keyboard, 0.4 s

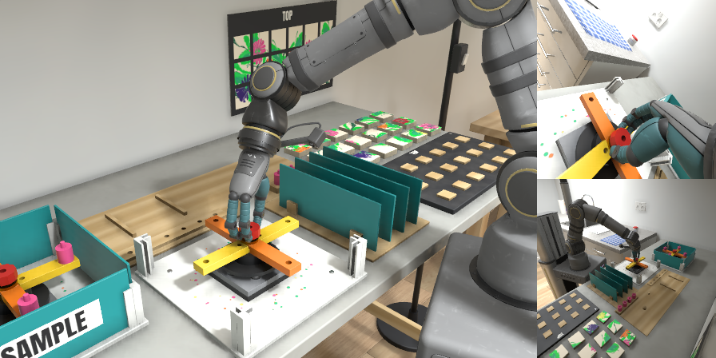R -29 398 656, 1 100 1, -48 1 -87, 24, tips 13 20 104, 20 56 105, 5 57 105. Base. Camera 478, 0 43 90, 100 0 0

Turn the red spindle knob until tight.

> w1 e37 x15
